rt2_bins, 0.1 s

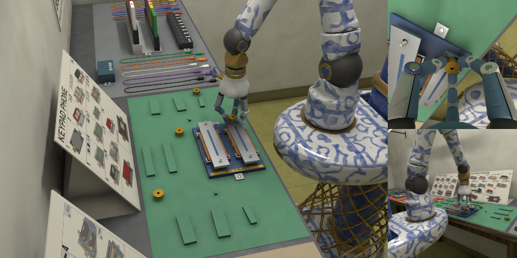R 323 -100 53, -1 1 -100, -100 5 1, 21, tips 0 -19 147, 16 9 147, -16 10 146. Base. Camera 662 822 768, -18 -77 -62, -97 23 -1

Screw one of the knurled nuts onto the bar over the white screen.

0 128 128 128 127 129 85 243 128 128 128 128 128 128 128 128 128 128 128 128
